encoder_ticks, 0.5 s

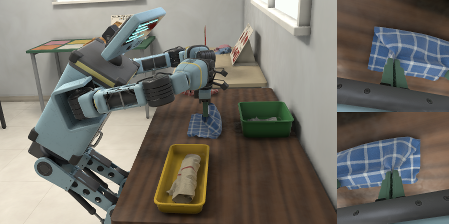R joints 140 22 -95 89 106 -85 66, 547 -59 87, 0 9 -100, 0 -100 -9, 3. L joints 131 25 -83 90 97 -95 66, 551 86 86, 0 -8 -100, -1 -100 8, 2. Torso joints 271. Base. Camera 583 -1496 645, -13 93 -35, 99 11 -6
3641,2296,963,3059,3250,1075,2804,3,3541,2334,1101,3073,3152,967,2794,2,271,0,0,2048

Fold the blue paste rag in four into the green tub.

3625,2328,939,3175,3223,1122,2882,3,3504,2373,1090,3192,3128,998,2867,3,274,0,0,2048
